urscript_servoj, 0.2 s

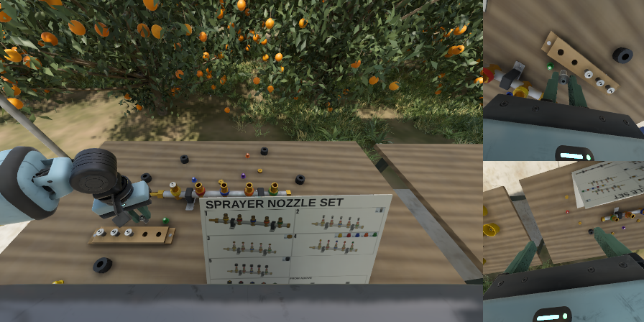R joints 20 128 21 102 132 -100 22, 347 -414 469, 0 0 -100, 0 100 0, 110. L joints 105 67 -100 128 81 -80 84, 366 296 111, 0 0 -100, -38 92 0, 20. Torso joints 468. Base. Camera 152 0 568, 69 0 -72, 0 -100 0
servoj([0.3482, 2.2355, 0.3661, 1.7743, 2.3117, -1.7462, 0.3911]) # right
rq_move(0) # right
servoj([1.8377, 1.1746, -1.7476, 2.2327, 1.4132, -1.4019, 1.4648]) # left
rq_move(209) # left
set_torso([0.468])
set_base([0.000, 0.000, 0.0000])

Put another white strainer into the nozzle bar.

servoj([0.3518, 2.2352, 0.3665, 1.7739, 2.3124, -1.7483, 0.3912]) # right
servoj([1.9107, 1.0376, -1.7334, 2.1565, 1.4952, -1.4393, 1.4180]) # left
rq_move(255) # left
set_base([0.000, 0.000, 0.0001])
